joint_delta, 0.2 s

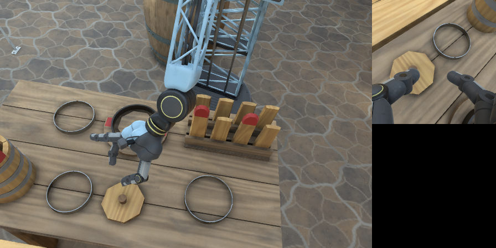R joints -7 60 0 88 95 -27 22, 921 -26 886, 48 -40 -78, -51 -85 12, 48, tips 0 -38 176, 30 120 161, 0 34 178, -30 120 161. Torso joints 620. Base. Camera 1201 246 1630, -56 -18 -81, -39 92 7

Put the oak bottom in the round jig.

R508525503464473538497501t500501500i500506496m500500500r500505496 B500500500
